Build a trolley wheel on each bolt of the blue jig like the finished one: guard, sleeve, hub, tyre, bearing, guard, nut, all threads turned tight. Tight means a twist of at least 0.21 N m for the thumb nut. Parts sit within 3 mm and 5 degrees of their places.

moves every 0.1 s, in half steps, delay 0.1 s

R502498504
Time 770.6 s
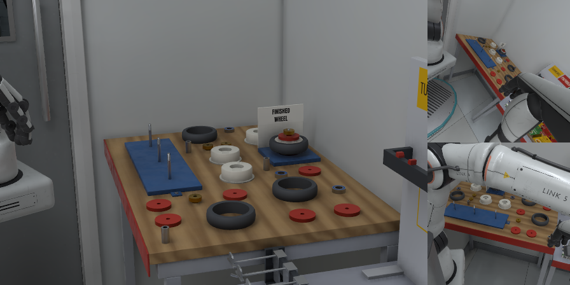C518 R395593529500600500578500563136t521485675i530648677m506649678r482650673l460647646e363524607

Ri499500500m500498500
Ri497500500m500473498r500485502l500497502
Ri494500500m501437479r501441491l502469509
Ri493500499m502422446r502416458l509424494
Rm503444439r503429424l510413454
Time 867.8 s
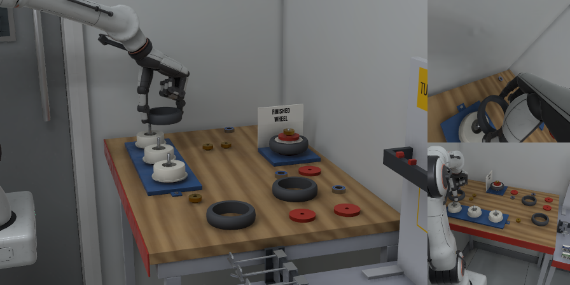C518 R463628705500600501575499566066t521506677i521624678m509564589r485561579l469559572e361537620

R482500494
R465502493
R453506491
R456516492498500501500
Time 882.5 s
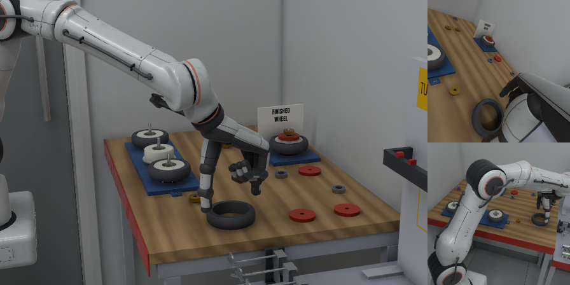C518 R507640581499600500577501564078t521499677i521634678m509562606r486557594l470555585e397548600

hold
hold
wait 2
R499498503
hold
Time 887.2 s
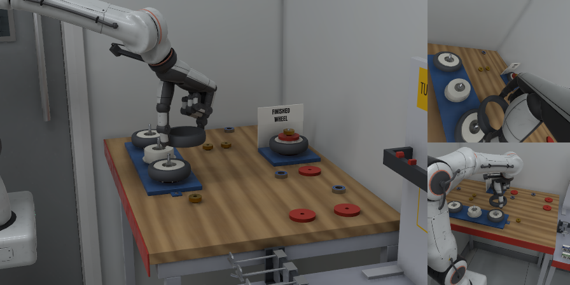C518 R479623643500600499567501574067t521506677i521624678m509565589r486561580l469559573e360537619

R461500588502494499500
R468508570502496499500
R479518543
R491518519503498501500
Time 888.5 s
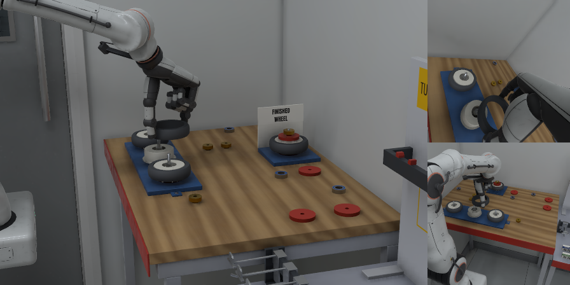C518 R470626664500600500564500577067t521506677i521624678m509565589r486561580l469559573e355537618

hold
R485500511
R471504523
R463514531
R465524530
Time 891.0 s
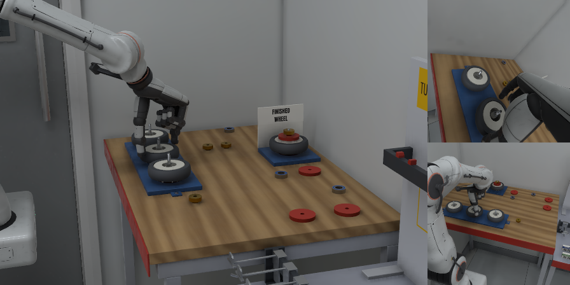C518 R462638671500600500562500578071t522503677i521626678m509565589r486561580l469559573e354537617

R500440500t499496500m500497510r500497509l501497505
R500450500m500497510r500499507l501497508
R499466498m500500509r500499504
R499484498m500500507r500500503l500500504
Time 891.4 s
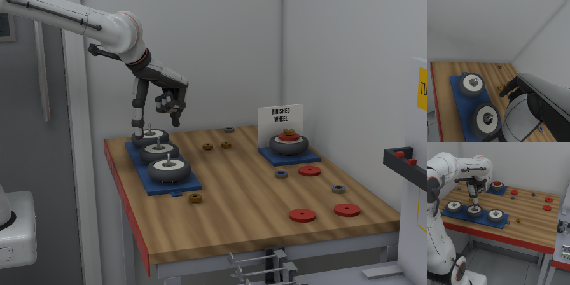C518 R462627671500600500562500578078t521498677i521634678m509561599r486559587l469556579e350537616

Rl500500502
R500500500r500500503l501500503
Rr500500503
R501498502t500503500i500497500m500500501r500499504l501500502
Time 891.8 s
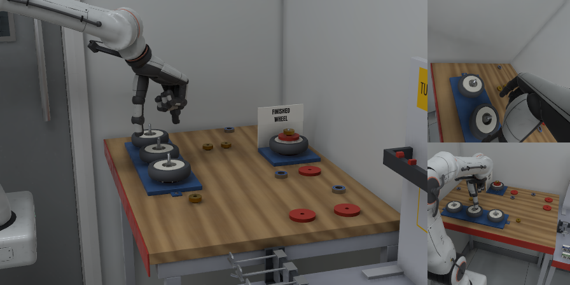C518 R462626671500600500562500578078t521498677i521634678m509561605r486558590l470556583e349537616

R508488514500502500500t500509500i500492500
R519482529501502502500t500512500i500488500
R536490556501504502500t500512500i500488500
R552504578503506503500t500511500i500488500
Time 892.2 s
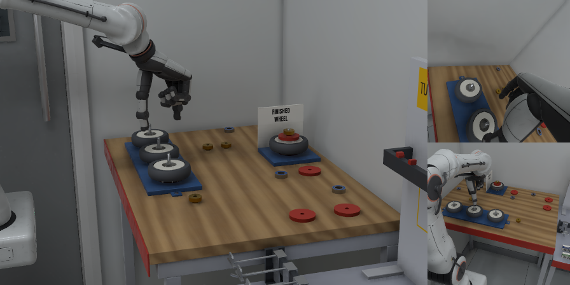C518 R465624676499600501563501577063t521508677i521624678m509561606r486557594l470556584e352537617

R557514591503506503500t500510500i500488494
R557520591504508500500t500510496i500488488
R557524591504508500500t500509490i502488480
R554526588506506500500t501510483i503489485
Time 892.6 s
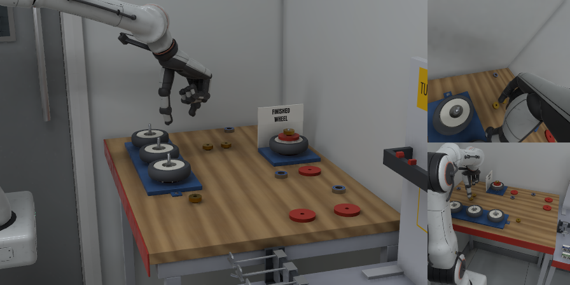C518 R478627695496600502567502574041t522522675i521607669m509561606r486557594l470556584e369537623

R554528588506506500500i502497491
R557530589506508500500t501504491i501497498
R557530589504508500500t501505493
R557530589506506498500
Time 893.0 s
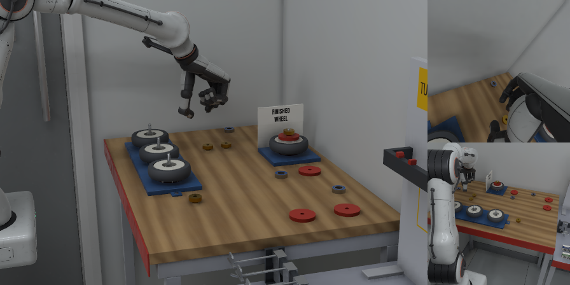C518 R490634715493600504571502571029t523530659i524599657m509561606r486557594l470556584e386542634

R554532588506506498500i500499500
R553532586506508500500t501502500
R552532584506508500500t500499502i500498499
R547530578506506500500t500502500i500499500
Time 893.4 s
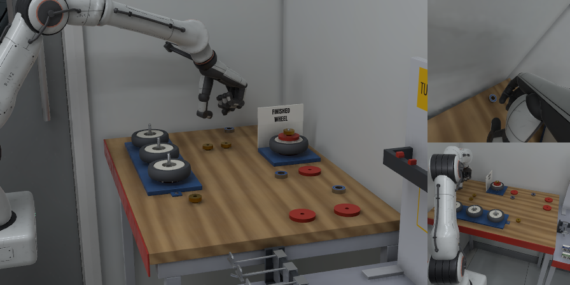C518 R502641735492599506574502567024t524534655i524598657m509561606r486557594l470556584e401552646

R537522558504504498500
R524512538504504498500t500502499i500501500
R513504516
hold
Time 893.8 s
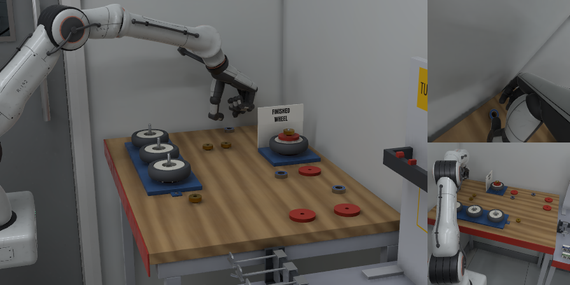C518 R509645746491599508576502565022t524536655i524597656m509561606r486557594l470556584e410563655

hold
hold
hold
hold
R499496498
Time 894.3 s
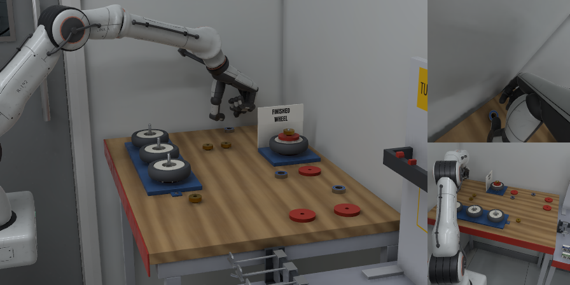C518 R509646747492599509576500565023t524536655i524598656m509561606r486557594l470556584e410563656

R498494496
hold
hold
hold
R499508498
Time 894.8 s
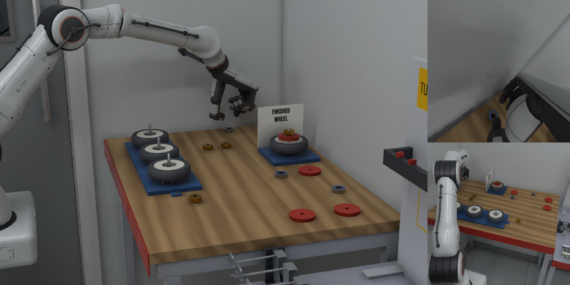C518 R509645746492599509576500565023t524536655i524598656m509561606r486557594l470556584e410563655

R499520498
R497530499
R497530497
R497524497
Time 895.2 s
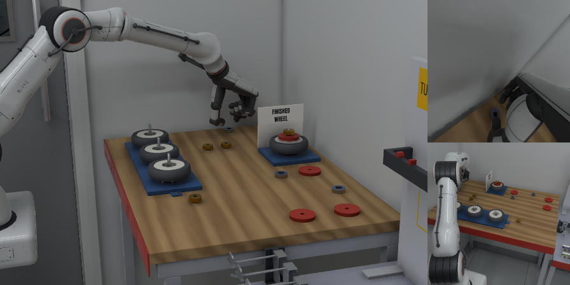C518 R509650747492599509576501565023t524536655i524598656m509561606r486557594l470556584e411564656

R499516498
hold
hold
hold
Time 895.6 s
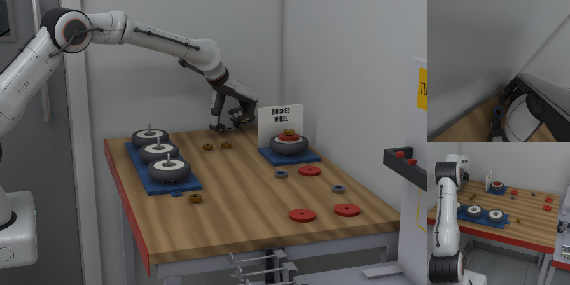C518 R509654747492599509576500565023t524536655i524598656m509561606r486557594l470556584e411564656

hold
Rt500503500i500498500
Rt500505500i500495500
hold
Ri500495500
Rt501502500i501495500
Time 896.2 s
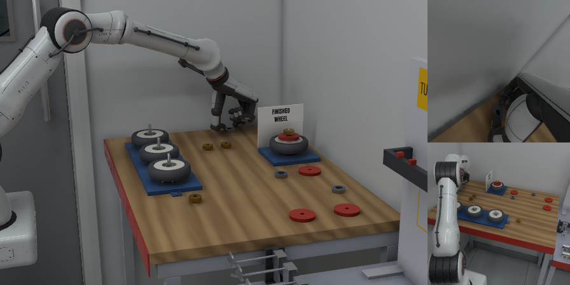C518 R509654747492599509576500565016t524540655i524594656m509561605r486557594l470556584e411564656

Ri501495500
Rt500502500i500495500
Rt500503500i500495500
Rt500503500i500499500
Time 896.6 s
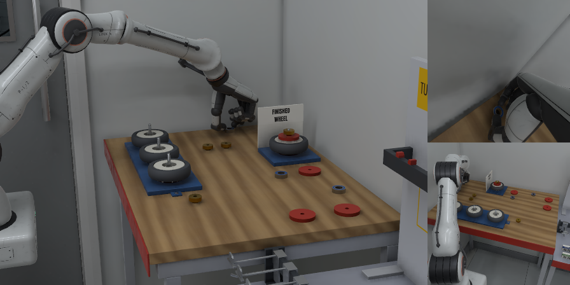C518 R509654747492599509576500565012t524542655i525588657m509561605r486557594l470556584e411564656

Rt500501499i500498499m500501499
Rt500503498i501495497m500500496r500500496l500500497
Rt500505497i501493496m500499495l501500496
R498496496m500500495r500500496
R492480492t501508497i501492497m500500495r500500496l501501496
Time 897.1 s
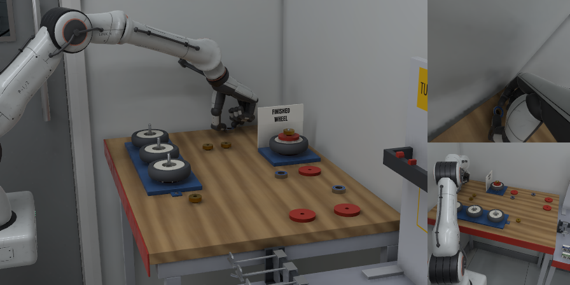C518 R509654747492599509576500565012t524542655i525588656m509561602r486557591l470556582e411564656

R483462485i501493498m500500495r500500496
R463448468m500500496r500501496l501501497
R442446448m500500496r500501496l500501497
R429448439500498500500m500500496r500501496l500501497
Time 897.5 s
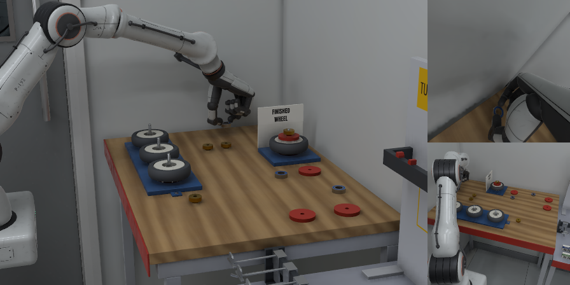C518 R505647743492599509576500565011t525542655i525588657m509561596r486557586l470557578e407559653

R424454436m500500496r499501496l500501497
R424462436
R420464433m500502498r499501498l500501498
R419466434m500502498r500502498
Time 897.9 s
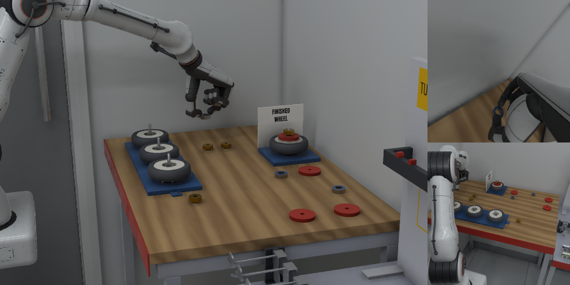C518 R489638730493599510576499565011t525542655i525588657m509561591r486558582l470558574e391546641

R419468434
R419474434497496503500
R418478432i501492496m500501499r499502499
R420486433
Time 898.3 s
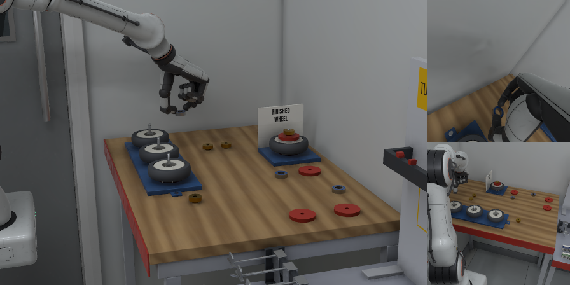C518 R472632716493599510575499566012t525542655i525588657m509563589r486560580l469559573e374539628

R426496437
R449508456
R472516475499498503500
R487514490
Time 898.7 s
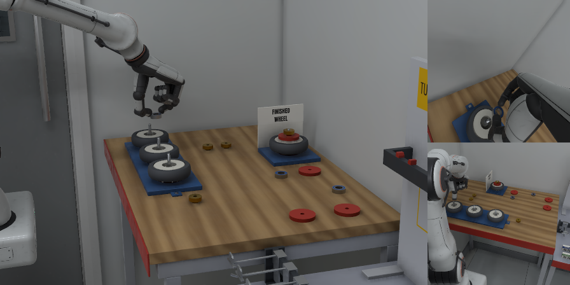C518 R457631703493599510575499566013t525542655i525588657m509564589r485561580l469559573e358537618

hold
hold
hold
hold
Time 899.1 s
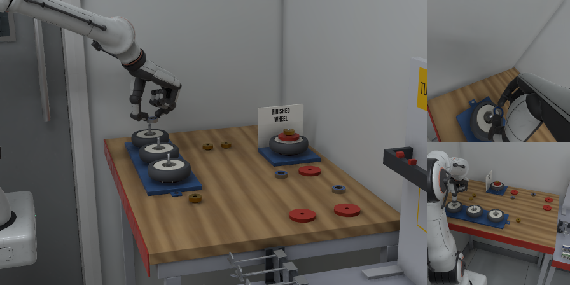C518 R456633702492599509575500567013t525542655i525588657m509564588r485561580l469559573e357537617

R498498501495500504500
R495502504492500508500
R494512507491500510500
R493524505491500510500
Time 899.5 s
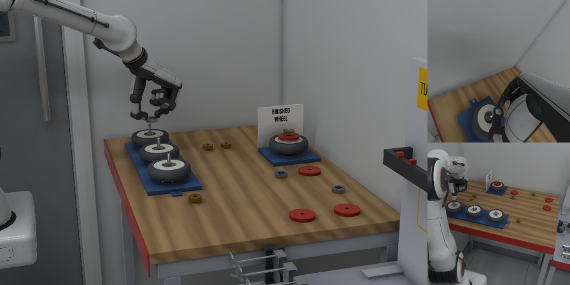C518 R455633703489599506575504567013t525542655i525588657m509564588r485561580l469559573e359537619

R494532502
R498532501
R499522498
R498514496500500500500
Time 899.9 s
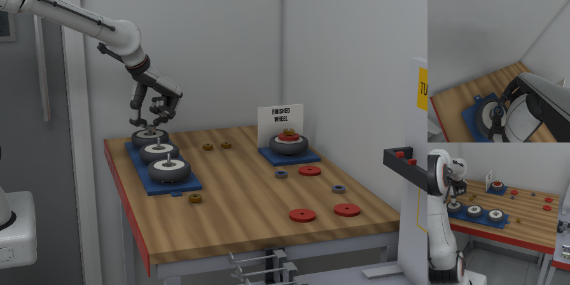C518 R454639704485599502574510566013t525542655i525588657m509564588r485561580l469559573e363537621

R496506495
R493502494502500499500
R493500494506500493500
R496502495510500487500l500500499
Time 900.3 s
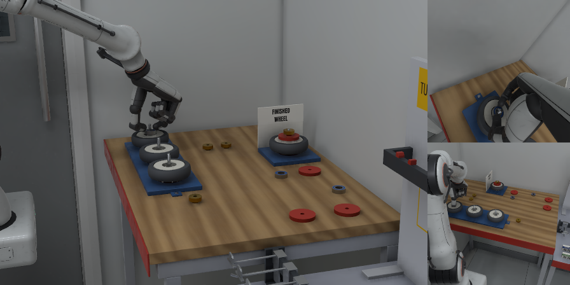C518 R453642703485599503574510566013t525542655i525588657m509564588r485561580l469559573e363537621

R498502496511500489500
R501504497506500493500
Rt500507498
R500500500502500499500
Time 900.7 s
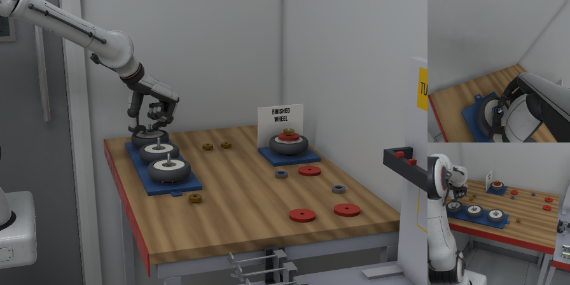C518 R454642703492599508574501567013t525542655i525588657m509564588r485561579l468559572e360537619

hold
hold
R499498498500498500500t500506498i501494498
R501496497t500502499i500498499
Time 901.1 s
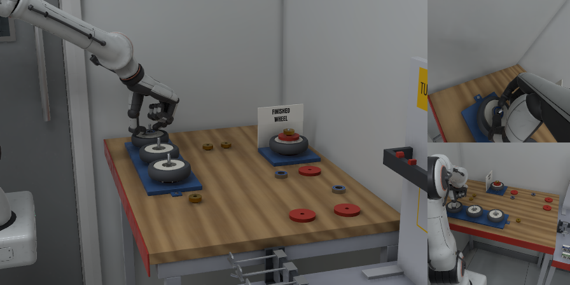C518 R454643703492599509574500567013t524542655i525587657m509564588r485561579l468559572e360537619

R508482492500498500500t500499500i500501500
R521468483t500498500i500502500
R550466464t500497500i500503500
R575478447t499495500i499507500m500498505r500499502l500499502
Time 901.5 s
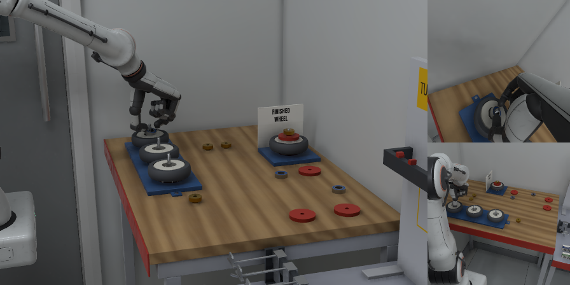C518 R456639702492599509573500568014t524541655i525588657m509564588r485561579l468559572e360537619

R591490438t499495500i499508500m500499508r500497508l501497507
R593498437500498500500m500499508r500498506l501498505
R592504436m500500509r500498509l502498508
R592506436m500500508r500498507
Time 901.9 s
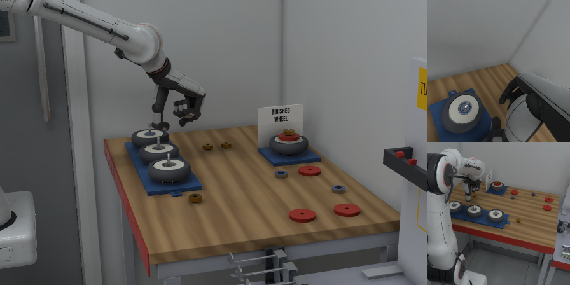C518 R474636690492599509573500569023t524536655i524596657m509563596r485559585l469556577e369537622

R591508436t500501499m500499507l501499505
R591508436499500498500r500500503
R591510436r500500502l500500502
R591512436499500498500m500500501
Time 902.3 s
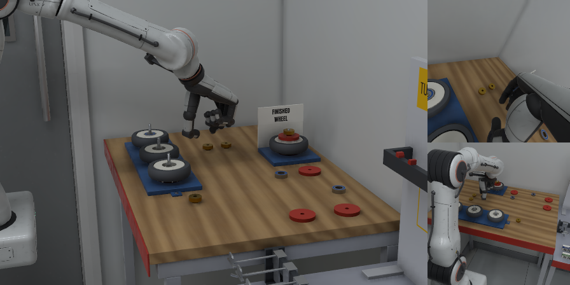C518 R494638676491599509572500569023t524536654i524597657m509562605r486557592l470555583e384541624

R589512437
R589512439499500498500
R589514439
R587514438499500498500
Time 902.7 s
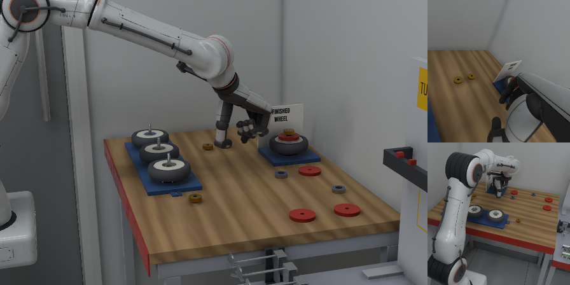C518 R515641663491599508572501570022t524536654i524597657m509562605r486557594l469555584e402548622

R584514441
R581514445501500497500
R560512458
R538506471
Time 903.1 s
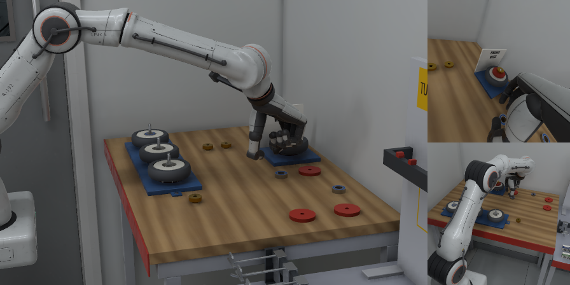C518 R534644650491599508571501570022t524536654i524597657m509562605r486557594l469555584e419560618

R517500489499500498500
hold
hold
hold
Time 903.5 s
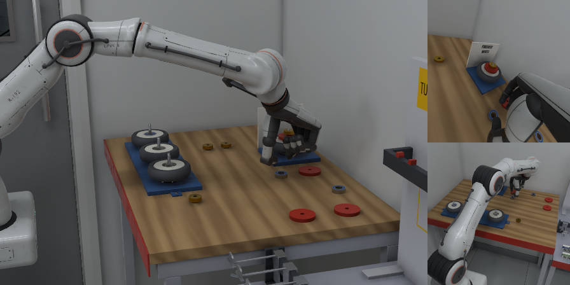C518 R539646646491599509571501570022t524536654i524597657m509562605r486557594l469555584e423564617

hold
hold
R498498501
R499498503
hold
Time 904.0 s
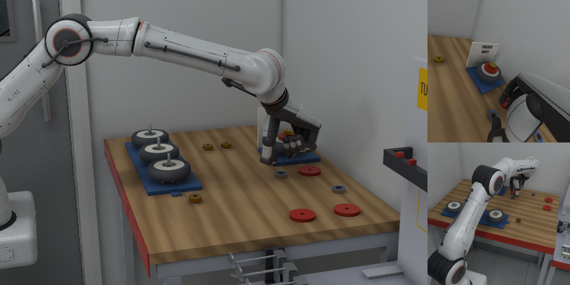C518 R539645646491599508571500570022t524536654i524597657m509562605r486557594l469555584e423564617

hold
hold
R496508500
R495518498
R497528497
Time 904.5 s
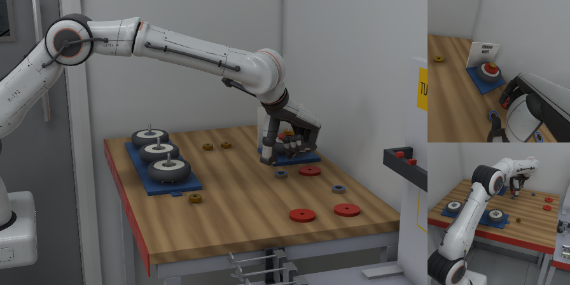C518 R539646647491599508571500570022t524536654i524597657m509562605r486557594l469555584e423564617

R499532498
R498526501
R498518501
hold
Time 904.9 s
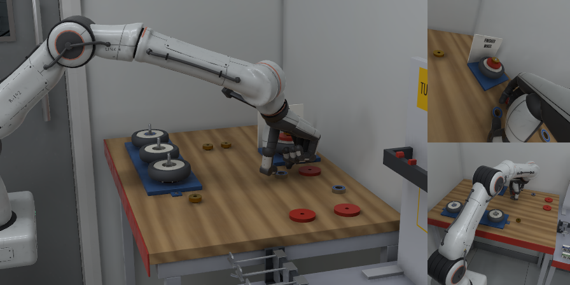C518 R539653647491599509571500570022t524536654i524597657m509562605r486557594l469555584e424565617

R497502499
hold
hold
Rt500503500i500497499
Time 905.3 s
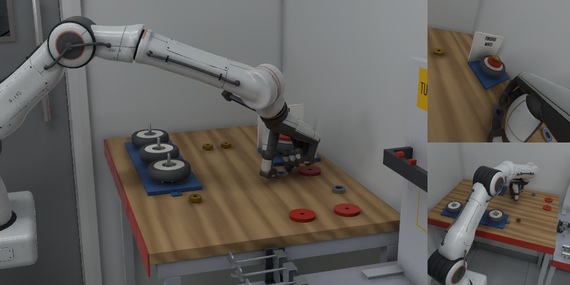C518 R539654646491599508571500570022t524536654i524597657m509562605r486557594l469555584e424565617

Rt501505501i501494500
Rt501505500
Ri501495500
Ri500495500
Rt500501500i500495500
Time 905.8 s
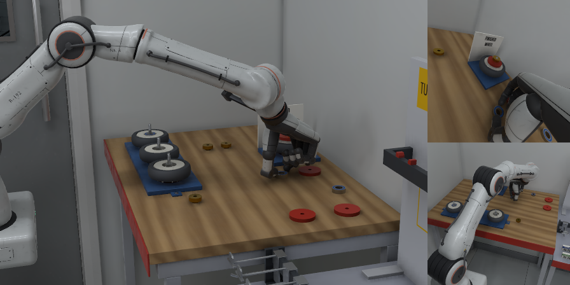C518 R539654646491599508571500570014t524541654i525591657m509562605r486557594l469555584e424565617

Rt500502500i500495500
Rt500500501i500499499
Rt500501499i500498498m500500499r500500499
Rt500504498i501495498m500500496r500500496l501501497
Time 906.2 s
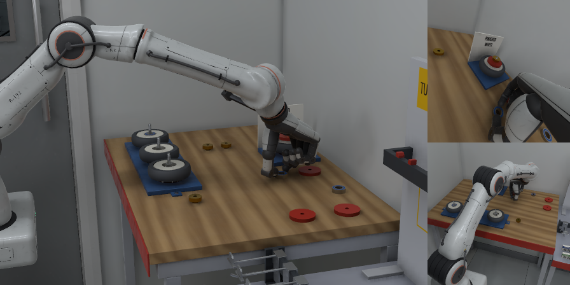C518 R539654646491599508571500570012t524542655i525588657m509562605r486557594l469555584e424565617

R497496499t500506497i501494497m500499495l501501496
R491480499i501494498m500500495r500500496l502501496
R480464498499502498500t501508497i501493497m500500495r500500496l501501496
R454450493499504498500m500500495r500501496
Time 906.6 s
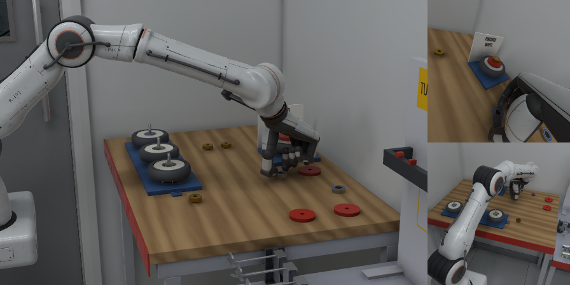C518 R538653646491599508571500570012t524541655i525587656m509561600r486557590l470556581e424565617

R426446489500506500500m500500496r500501496l500501497
R412450487500508500500m500500496r500501496l500501497
R405454485501508502500m500500496r500501496l500501497
R402460484501506502500m500500496r500501496l500501497
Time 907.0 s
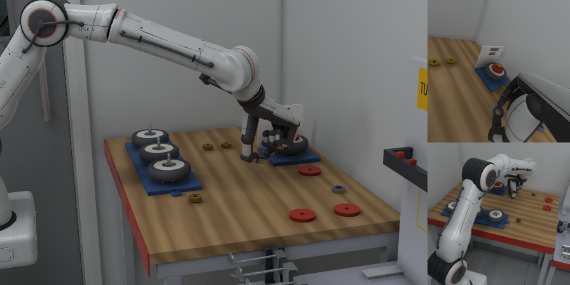C518 R525642644493599509575499567012t524541655i525587656m509562595r486558585l470558577e409552617

R401464487499506503500
R401468487499508503500m500502498r500501497l500501498
R401470485499508503500
R398472484499506503500m500502498r499502498
